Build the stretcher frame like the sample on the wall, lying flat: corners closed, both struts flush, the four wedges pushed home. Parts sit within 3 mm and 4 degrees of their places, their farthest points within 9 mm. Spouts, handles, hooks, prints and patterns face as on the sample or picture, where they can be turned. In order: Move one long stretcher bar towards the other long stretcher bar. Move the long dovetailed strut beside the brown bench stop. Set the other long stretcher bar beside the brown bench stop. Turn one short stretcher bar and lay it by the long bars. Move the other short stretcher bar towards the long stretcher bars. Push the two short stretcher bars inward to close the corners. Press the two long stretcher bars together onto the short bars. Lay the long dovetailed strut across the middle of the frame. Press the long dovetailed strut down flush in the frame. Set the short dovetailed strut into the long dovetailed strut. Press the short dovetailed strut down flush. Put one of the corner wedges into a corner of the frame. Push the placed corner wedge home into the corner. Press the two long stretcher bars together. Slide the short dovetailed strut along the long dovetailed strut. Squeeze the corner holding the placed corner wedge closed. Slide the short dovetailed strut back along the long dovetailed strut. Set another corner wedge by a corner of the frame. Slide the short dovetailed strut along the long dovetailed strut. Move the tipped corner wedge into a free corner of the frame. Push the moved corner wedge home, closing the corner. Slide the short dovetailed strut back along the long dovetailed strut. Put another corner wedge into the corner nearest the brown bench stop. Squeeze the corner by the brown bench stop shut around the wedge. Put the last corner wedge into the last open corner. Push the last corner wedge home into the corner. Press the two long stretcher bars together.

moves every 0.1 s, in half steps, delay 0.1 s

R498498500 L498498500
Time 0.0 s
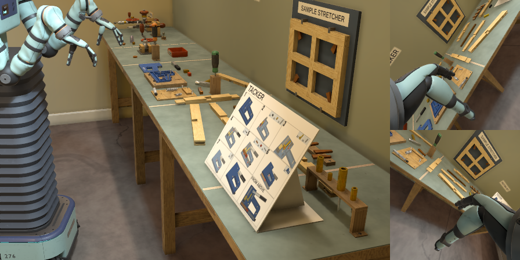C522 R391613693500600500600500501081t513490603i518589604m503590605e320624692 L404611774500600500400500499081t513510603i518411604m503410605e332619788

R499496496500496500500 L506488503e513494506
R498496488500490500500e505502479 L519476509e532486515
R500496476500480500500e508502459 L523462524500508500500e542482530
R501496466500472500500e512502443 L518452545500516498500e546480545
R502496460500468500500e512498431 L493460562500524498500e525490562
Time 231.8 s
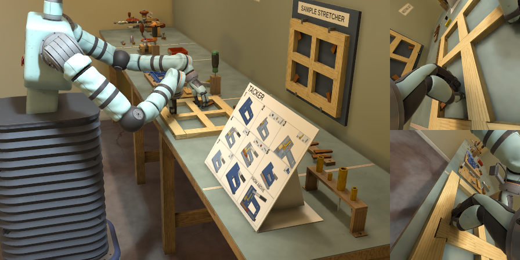C522 R476672712500600500498500600000t512541601i518547607m503543605e445644626 L506673743512599512428500570012t513474605i518448605m505451604e415629773

Ri501474488 L515494522m498495502
Rt504519489m502490495
L508494515m497495502
Lm497496502
Lm497498501
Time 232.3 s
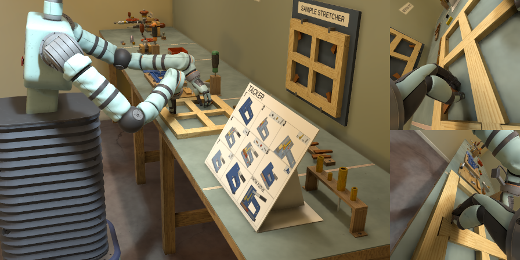C522 R475672711500600500498500600000t512544600i517547607m504543605e444645626 L508673745512599512428500570014t513474605i518448605m505447605e416628772

Rt503520489 Lm497499501
Lt499498499m499502499
R498498498t504522489i498478489 Lt499498499m501503499
Rt504522488 Lt499497499m502503499
R497498493 L497496504t499498499i500499500
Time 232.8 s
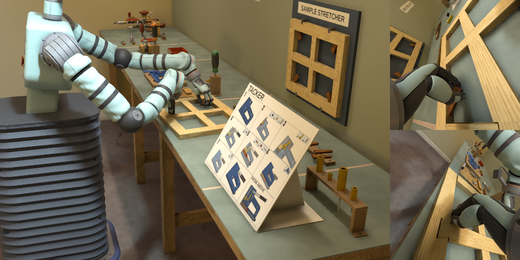C522 R475672711500600500497500600000t512543602i518544606m505542605e444645625 L509673746512598512428500569016t514475605i518448605m502445606e416627772

R495498491t503517490i497482491m499492495 L497496508t499493498i500503499m501504498
R493496491t503516491 L498496512t500488497i499507498m501506498
R493498491t503514492i498484493m500493496 L498496512t501482494i499512496m500508497
R495498493t505519489i496478489m502491495 Lt500479492i498514495m500508497
L501496508t499481493i498512496
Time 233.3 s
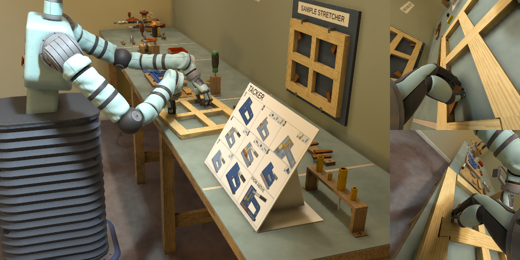C522 R474672709500600500497500600000t511546600i517544606m502542605e444645624 L508673747512599512428500569014t515473604i519448605m503446606e416628773

Ri498476488 Lt499483494i498511496m501507497
Ri497477488 Lt499485495i498510497
Rt505516490 Lt499486495i499509497m501506498
Lt498487496m500505498
Rt505513492i497480490m503493496 Lt498488496i498508497
Rt503506498i498486493m502495498 Lt497489496
Rt501498502i499491495m501498499 Lt497489497i498507498
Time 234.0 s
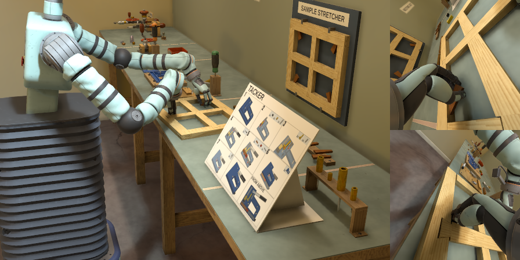C522 R475672709500600500497500600000t511549600i518543606m503541605e444645624 L508673747512599512428500569014t516473604i519447605m503446605e416628773

Rt499492504i500495498m499500500 Lt498488496i499508497
Rt500491503i501495498 Lt498485495i499510497
Rt499492502
Rt499492502 Lt498484495
Ri500495499 Lt498485495
